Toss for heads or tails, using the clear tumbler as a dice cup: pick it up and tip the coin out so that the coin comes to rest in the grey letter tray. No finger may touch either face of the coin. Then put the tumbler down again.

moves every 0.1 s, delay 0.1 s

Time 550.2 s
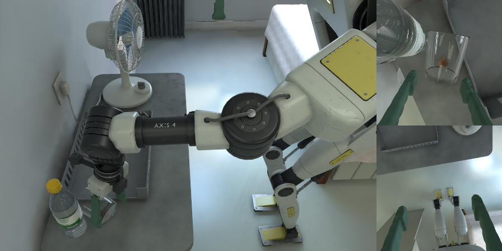C544 R517588454500600500496500600124e540502525 L442690357483599497549511586086e525600350

L490509506
L495505503
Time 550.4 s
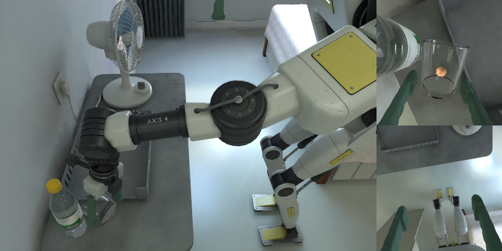C544 R517588454500600500496500600124e540502525 L438694360484599496549512586086e521599358

L497503502
L498502501500500500500
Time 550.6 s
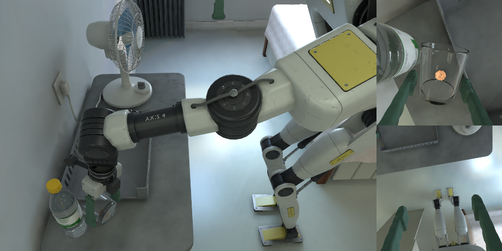C544 R517588454500600500496500600124e539502525 L437695360483599496549512586086e520599361

hold
hold
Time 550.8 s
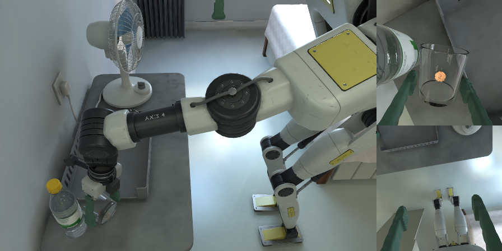C544 R517588454500600500496500600124e539502525 L437695360483599496549512586086e519599363

L500500499500500500460
L500500499500500500460
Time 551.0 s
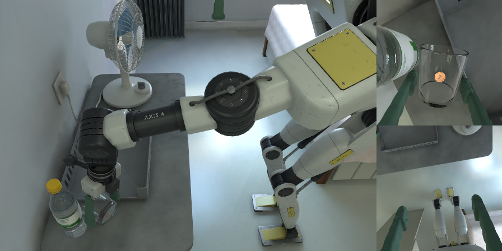C544 R517588454500600500496500600124e539502525 L437695361483599496549512586086e519599363

L500499500500500500460
L500500500500500500460
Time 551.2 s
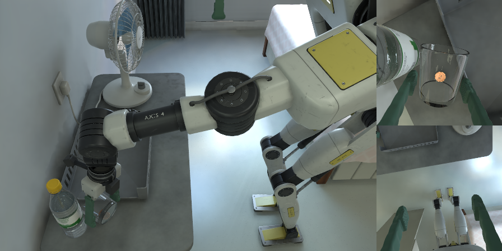C544 R517588454500600500496500600124e539502525 L437695360483599496549512586084e519599363

L500500500500500500460
L500500500500500500490
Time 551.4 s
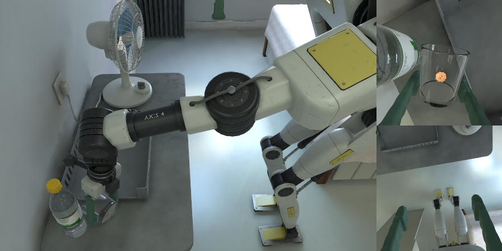C544 R517588454500600500496500600124e539502525 L437695360483599496549512586072e519599363

L500500500500500500490
L500500500500500500490
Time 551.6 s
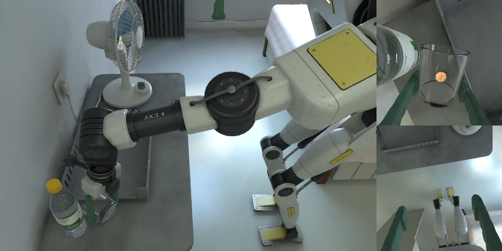C544 R517588454500600500496500600124e539502525 L437695360483599496549512586071e519599363

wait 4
L502492503500500502500
L503482505501500504500
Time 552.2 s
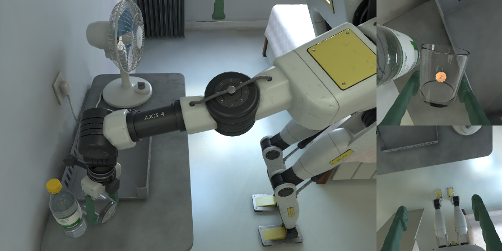C544 R517588454500600500496500600124e539502525 L437695360483599496549512586071e519599363

L503477507501502505500
L501476510498505507500
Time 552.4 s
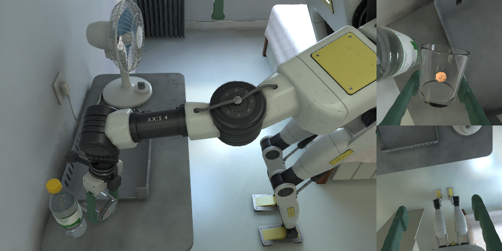C544 R517588454500600500496500600124e539502525 L437692362481598496549513586071e522600355

L501476514496507508500
L499476521494509510500
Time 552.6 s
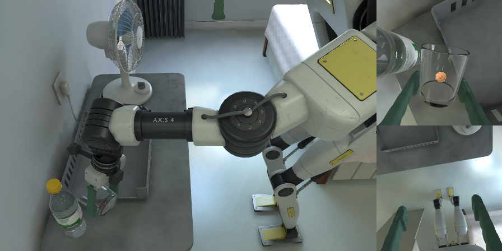C544 R517588453500600500496500600124e539502525 L438687363475597495551517584071e525601349

L496476529493510511500
L494480538491511510500
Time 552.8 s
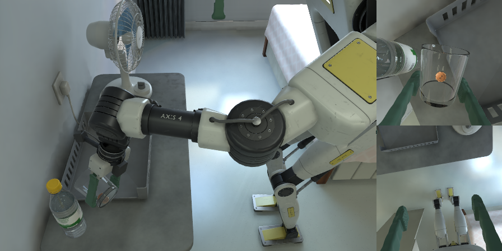C544 R517588454500600500496500600124e539502525 L437682368468594493555525580071e528602344

L492484544490512510500
L490490549489512509500
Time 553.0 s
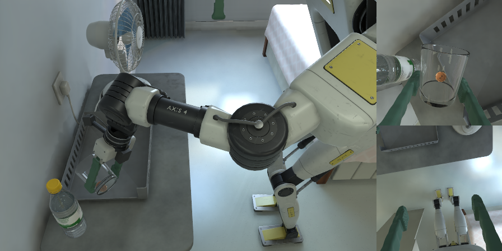C544 R517588453500600500496500600124e539502525 L436677375460591489559534573071e528603345

L490497550488511509500
L490504550489511510500
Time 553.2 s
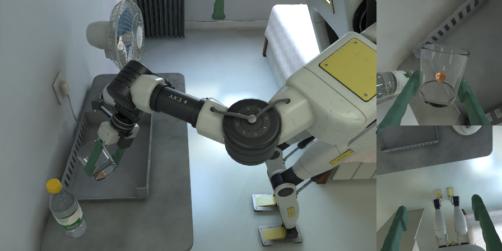C544 R517588454500600500496500600124e539502525 L434675386453587486562544565071e526603349

L491510547492511511500
L493513538495510512500
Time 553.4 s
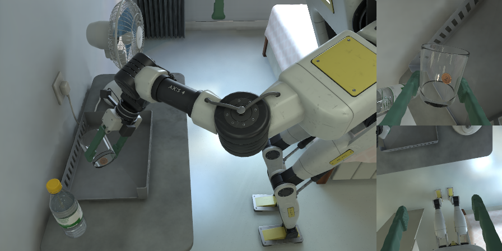C544 R517588454500600500496500600124e539502525 L432676397446582483564554555071e524605355

L495514529497509511500
L498511517499506507500
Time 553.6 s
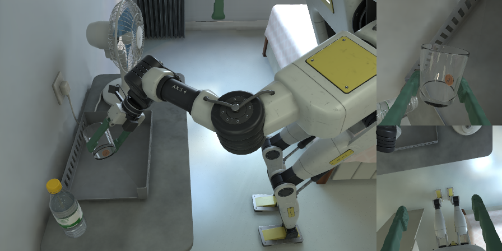C544 R517588454500600500496500600124e539502525 L430679405438576483563562548071e524608358

hold
L500500500500501501500
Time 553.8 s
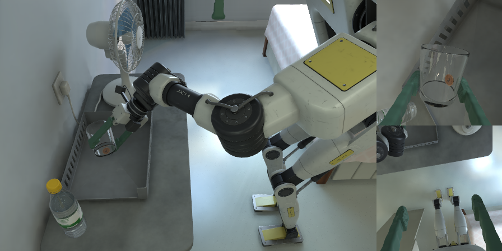C544 R517588454500600500496500600124e539502525 L429681410433572485561566544071e524609358

hold
hold
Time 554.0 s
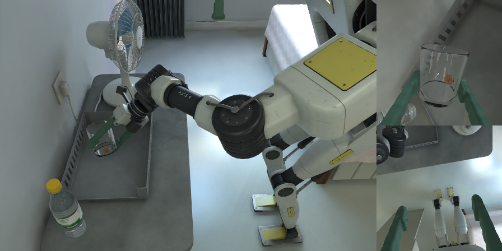C544 R517588454500600500496500600124e539502525 L429682410432572486561566543071e525609358

L500499500493508498500
L500499500482519496500
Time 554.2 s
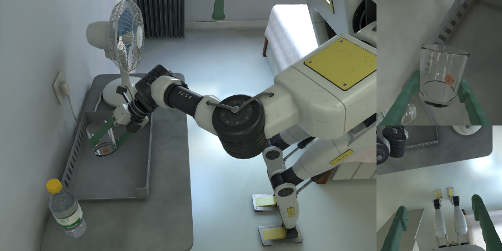C544 R517588454500600500496500600124e539502525 L429681410432572486561566543071e525609358

L500499500476525495500
L500499500475526495500
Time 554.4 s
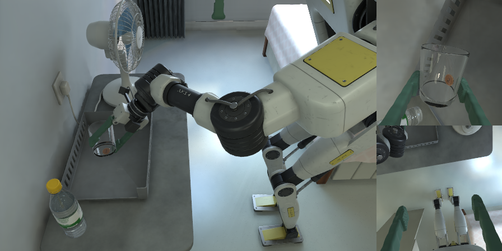C544 R517588454500600500496500600124e539502525 L429681410432572486568569526071e523606358

L500499500475527495500
L500499500475526495500
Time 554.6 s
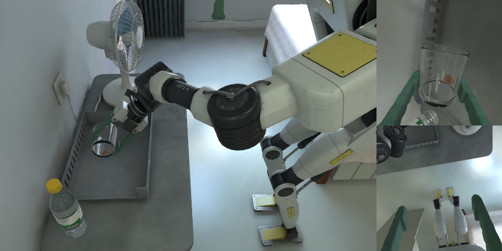C544 R517588454500600500496500600124e539502525 L429682410432572486573569499071e522602359

L500499500482518496500
L500499500493508498500
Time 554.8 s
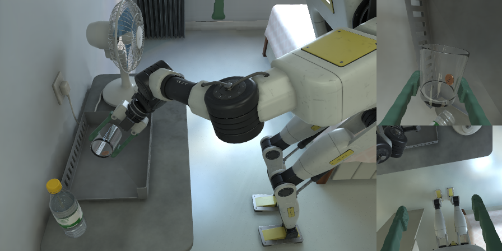C544 R517588454500600500496500600124e539502525 L429682410432572486572563471071e520598360

hold
hold
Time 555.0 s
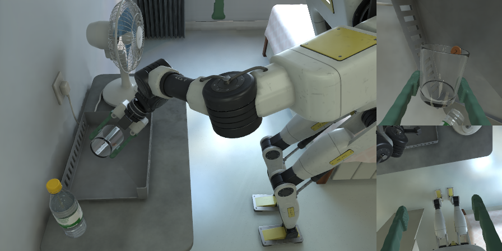C544 R517588454500600500496500600124e539502525 L429682410432572486571559462071e519597360

hold
hold
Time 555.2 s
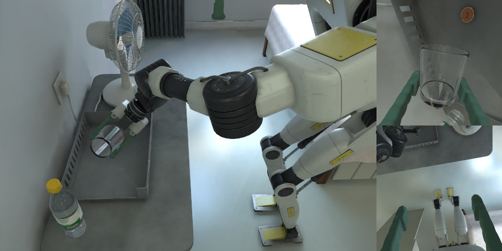C544 R517588454500600500496500600124e539502525 L429682410432572486571560462071e519597360

hold
L501499500515483503500
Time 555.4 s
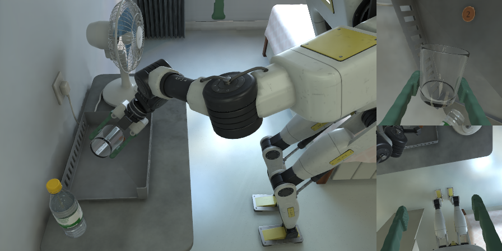C544 R517588454500600500496500600124e539502525 L429682410432572486571560462071e519597360

L501499500531467507500e508523495
L501501500536461508500
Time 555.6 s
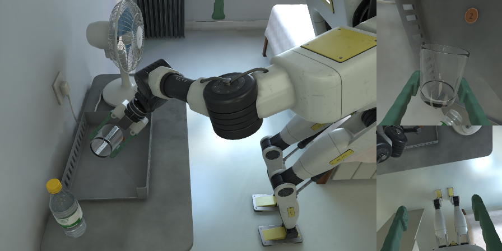C544 R517588454500600500496500600124e539502525 L429681410432572486573564475071e520599360

L500499501537461508500
L500499500537461508500
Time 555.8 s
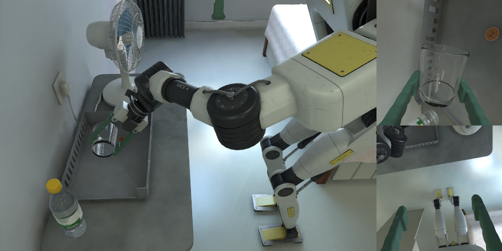C544 R517588454500600500496500600124e539502525 L429682410432572485570569515071e522605359

L501496499535465508500
L503480495525481510500e516510475
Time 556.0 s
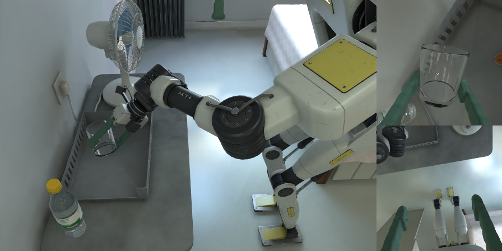C544 R517588454500600500496500600124e540502525 L429681410433572486557563553071e526612358

L507464489514498512500e519493454
L515461481510507512500e532494440
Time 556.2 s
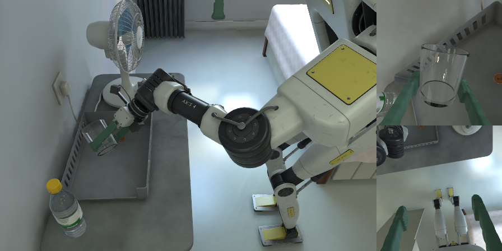C544 R517588454500600500496500600124e539502525 L430678409430570488541554573071e529615354

L523469473510510511500e547503435
L528476466511510512500e560507435
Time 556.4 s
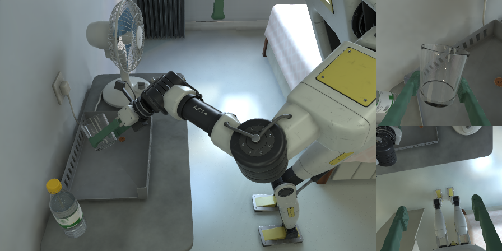C544 R517588454500600500496500600124e539502525 L432670405424564496540552576071e535614342

L531481462511510511500e564500439
L532486459512510510500e564489444
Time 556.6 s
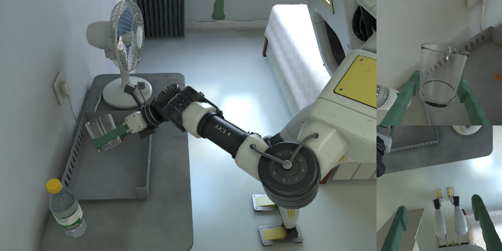C544 R517588454500600500496500600124e539502525 L438664398419558506541549577071e547616328

L533491458512510509500e563482452
L534497458513510509500e560479460
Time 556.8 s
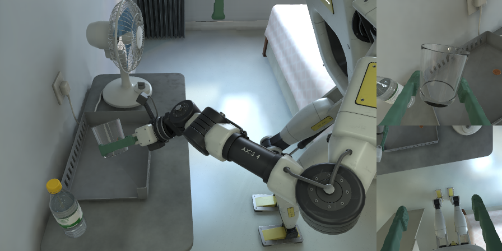C544 R517588454500600500496500600124e539502525 L445661389416551517543545579071e561613316

L534500458514511508500
L533506460514512507500
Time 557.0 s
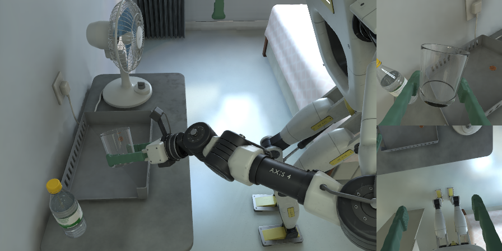C544 R517588454500600500496500600124e539502525 L452660380414544527546540580071e574609307

L531509462515511506500
L528515466515511504500
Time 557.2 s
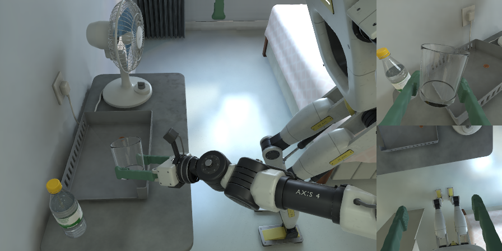C544 R517588454500600500496500600124e539502525 L459661372415536539551534579071e584604302

L525518470515512503500
L521521476515512502500
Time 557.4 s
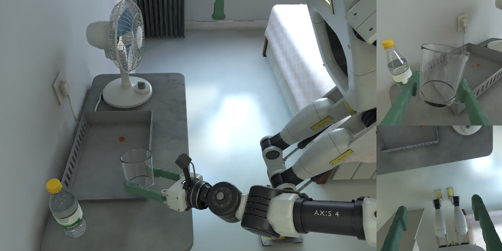C544 R517588454500600500496500600124e539502525 L466664364418528550556526578071e590603300

L518524480515512501500
L514528486515512500500
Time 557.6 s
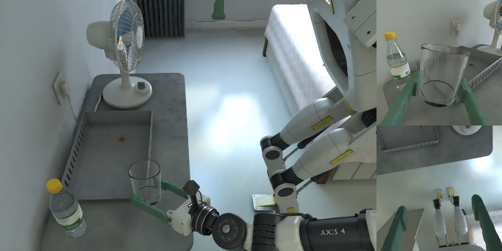C544 R517588454500600500496500600124e540502525 L471669358422520560563519575071e591605300

L511531490514512499500
L508537493510509499500
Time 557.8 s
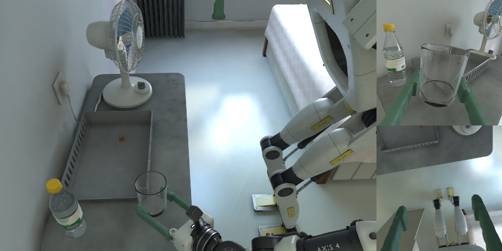C544 R517588454500600500496500600124e540502525 L474675355429513569570510571071e590612303

L505545495506505499500
L503542499503502500500
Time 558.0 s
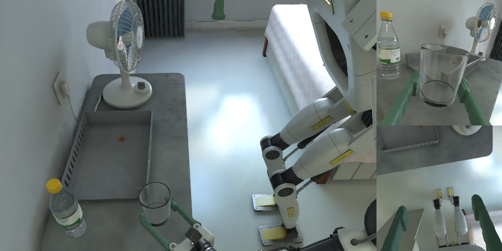C544 R517588454500600500496500600124e540502525 L476682353434508575575504566071e586621309

L501532501
L499520501
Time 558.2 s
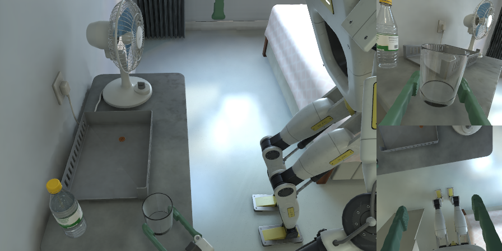C544 R517588454500600500496500600124e540502525 L477692352436505577577502564071e583630315

L499511501500500499500
L499505501
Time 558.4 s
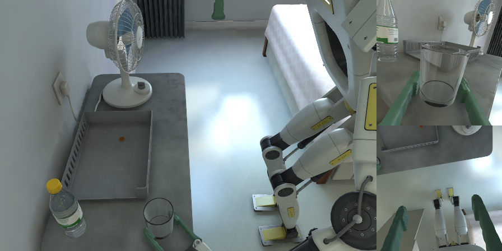C544 R517588454500600500496500600124e540502525 L477697352436505576577502564071e581634319

hold
hold
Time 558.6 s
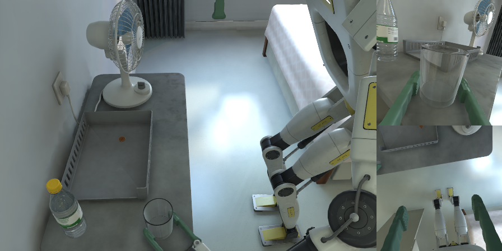C544 R517588454500600500496500600124e540502525 L477697352436505577577502564071e581634320

L500503501
L500501501499500500537
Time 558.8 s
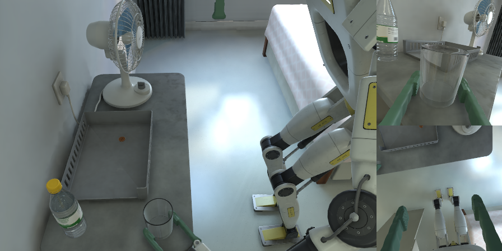C544 R517588454500600500496500600124e540502525 L477697352436505577577502564071e581634320

hold
L500500500
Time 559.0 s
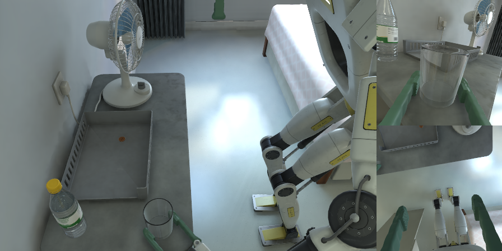C544 R517588454500600500496500600124e539502525 L477697352436505577577502564071e581634319

hold
L502497498
